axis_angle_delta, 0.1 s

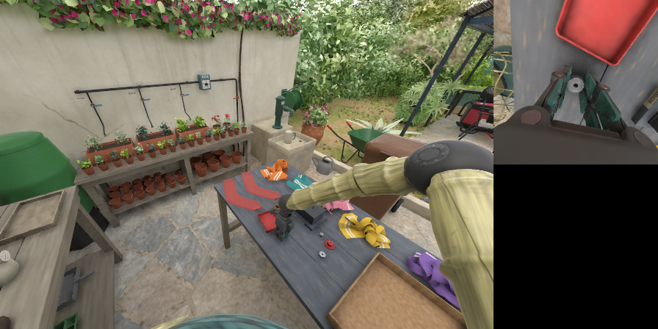R 629 224 34, 0 0 -100, 95 -31 0, 25. Base. Camera 120 55 810, 65 51 -56, 62 -78 0

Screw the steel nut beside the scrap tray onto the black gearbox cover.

position: 3.0 -0.3 2.8; rotation: -0.21 0.92 -0.33 0.1; gripper: 2.0
base: 0.0 0.0 0.0
